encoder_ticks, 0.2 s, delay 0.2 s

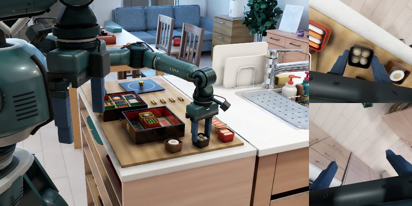R joints -21 135 45 98 -47 97 -143, 391 -273 359, 0 0 -100, 0 100 0, 110. L joints 83 53 -89 83 -93 85 -8, 520 332 50, 0 0 -100, -62 -79 0, 50. Torso joints 381. Base. Camera 633 -742 590, -23 90 -37, 97 25 0
1808,3583,2565,3157,1519,3157,417,110,2996,2652,1038,2994,984,3020,1957,50,381,0,0,2048

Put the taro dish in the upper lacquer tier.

1808,3583,2565,3158,1519,3157,417,110,3006,2654,1042,2997,989,3032,1958,34,381,0,0,2048
